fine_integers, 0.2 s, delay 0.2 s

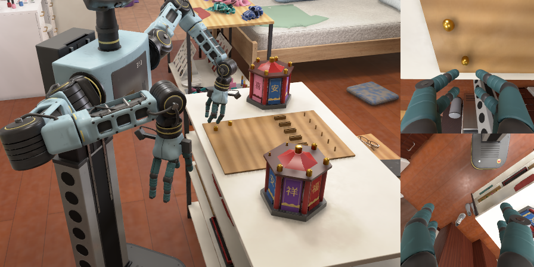R 386 -275 314, 0 0 -100, 0 100 0, 112, tips 19 -66 131, 19 66 131, -19 66 131, -19 -66 131. L 196 455 74, -21 -15 -97, 59 -81 0, 28, tips 19 22 131, 19 -22 131, -19 -22 131, -19 22 131. Base. Camera 814 -1062 979, -35 78 -51, 92 40 -1
38573,-27535,31407,-2,-31397,0,11170,1857,-6584,13116,1857,6568,13122,-1857,6568,13122,-1857,-6568,13122,19578,45483,7369,28884,9361,-3817,2771,1869,2202,13084,1857,-2188,13112,-1857,-2217,13126,-1857,2218,13100,0,0,0

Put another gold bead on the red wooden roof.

38564,-27550,31404,-1,-31399,-10,11170,1857,-6583,13116,1857,6567,13122,-1857,6567,13122,-1857,-6567,13122,19162,45645,4824,28884,9361,-3814,2779,1870,2208,13081,1857,-2197,13107,-1857,-2159,13136,-1857,2196,13107,-10,1,0
